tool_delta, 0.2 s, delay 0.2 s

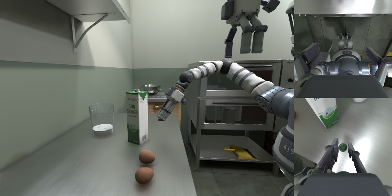R 70 223 756, -57 80 -19, -31 0 95, 26. L 253 -38 441, 0 100 0, 12 0 99, 120. Camera 309, 0 17 98, 100 1 0

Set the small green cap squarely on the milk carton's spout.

R501500499500500500496 L500500500
